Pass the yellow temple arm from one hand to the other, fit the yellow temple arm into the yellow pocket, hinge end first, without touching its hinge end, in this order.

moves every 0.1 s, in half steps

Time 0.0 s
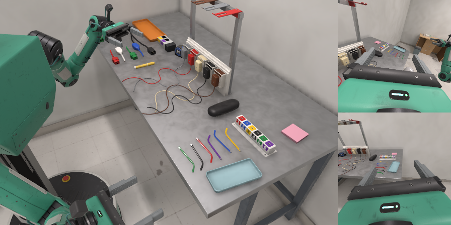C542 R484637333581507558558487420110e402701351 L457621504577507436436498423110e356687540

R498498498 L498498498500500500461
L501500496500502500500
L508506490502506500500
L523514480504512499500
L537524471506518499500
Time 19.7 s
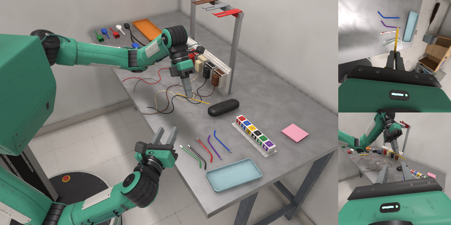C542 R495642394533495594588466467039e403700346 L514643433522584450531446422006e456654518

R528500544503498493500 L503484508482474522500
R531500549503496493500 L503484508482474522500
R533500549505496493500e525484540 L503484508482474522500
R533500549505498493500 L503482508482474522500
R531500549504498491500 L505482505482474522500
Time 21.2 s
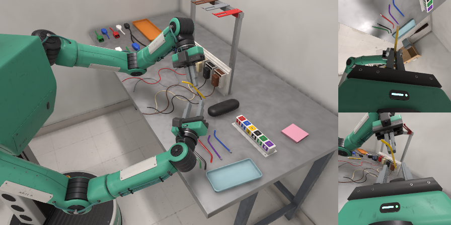C542 R518643427524481595584454470039e419688362 L518635437518572433582451469006e454658518

hold
hold
hold
R499496506500498498485
R501494514
R503492528498496498500
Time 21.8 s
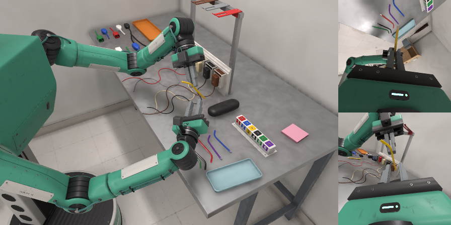C542 R518643428523481596584453471024e420687363 L518635437518572433582451470006e454658518

R505492538496494499500e526474497
R505490542495492497500e530470488
R504492536495494497500e526474495
R503492528
R500492522 L498496498
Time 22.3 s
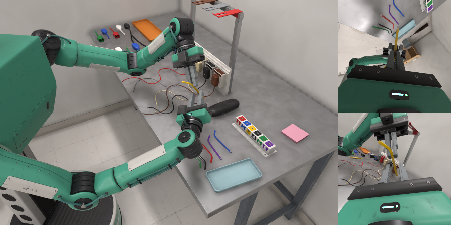C542 R520641438517484597584451477024e426681363 L518635437518572433582451470006e454658518

R499494514
R499496508
hold
hold
hold
R498496500
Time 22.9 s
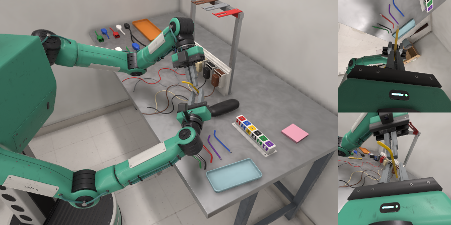C542 R521641440518484597584451477024e426681364 L518635437518572433582451470006e454658518

R498496502
hold
hold
hold
R496498499500500500476
hold
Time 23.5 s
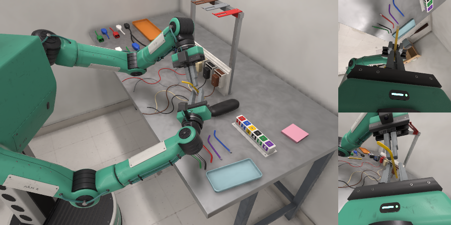C542 R521640441518484597584451477022e426680364 L518635437518572433582451470006e454658518

hold
hold
hold
hold
L498498498500500500540
L498498498500500500540
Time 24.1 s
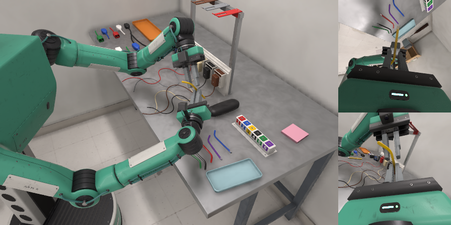C542 R521640441518484597584451477006e426681364 L518635437518572433582451469018e454658518

L498498498500500500531
hold
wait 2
R502496498500502502500 L496494501
R509494496501504504500e508494490 L495490505
R519492495501510506500e513490481 L494482513
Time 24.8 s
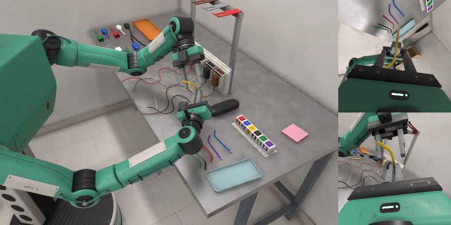C542 R522640441519484597584452476006e427680364 L518634438517572433582451469049e454658518

R533492492502516510500e513488481 L494472521
R547488492502522514500 L496464525502496500500
R557486490501526518500 L502458524504490499500e512476500
R563486489502530520500 L513456514508484499500
R565486486504530522500 L523458504512480500500
